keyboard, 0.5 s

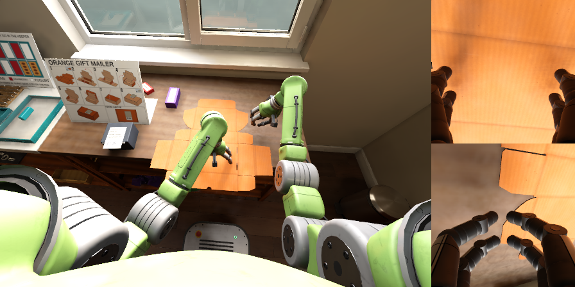R 197 628 504, -29 94 19, -96 -28 -8, 10, tips 19 -14 146, 18 12 146, -18 12 146, -18 -12 146. L -8 672 324, -1 100 2, -100 -1 -3, 126, tips 18 74 146, 18 -74 147, -18 -74 147, -18 74 147. Base. Head 4 59. Camera 700, 0 86 51, 100 0 0

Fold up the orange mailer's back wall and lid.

R> d24 r6 s1 k8 q3 j1 z4 middle 0 -1 0 ring 0 1 0 L> f15 s3 i5 l1
